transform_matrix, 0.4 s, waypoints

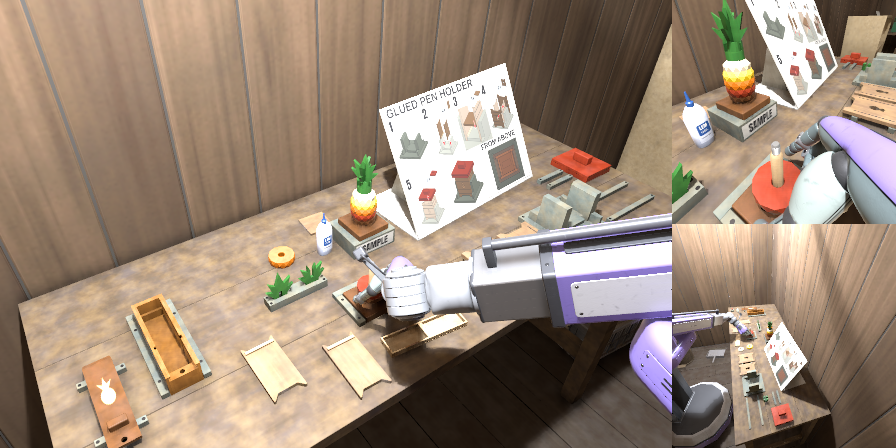R 482 429 47, 51 35 -79, 55 -83 -1, 48, tips 15 1 122, 16 93 121, 6 36 84, -9 31 75, -18 31 65. Base. Camera -182 705 756, 75 -23 -62, -29 -96 -1
matrix: 0.662 0.553 0.506 0.482 0.430 -0.833 0.347 0.429 0.613 -0.012 -0.790 0.047; gripper: 0.048; thumb: 0.015 0.001 0.122; index: 0.016 0.093 0.121; middle: 0.006 0.036 0.084; ring: -0.009 0.031 0.075; little: -0.018 0.031 0.065
base: 0.000 0.000 0.000

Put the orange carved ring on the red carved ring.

matrix: 0.662 0.553 0.506 0.473 0.430 -0.833 0.347 0.423 0.613 -0.012 -0.790 0.068; thumb: 0.015 0.002 0.122; index: 0.016 0.093 0.122; middle: 0.007 0.037 0.087; ring: -0.009 0.031 0.077; little: -0.018 0.032 0.070
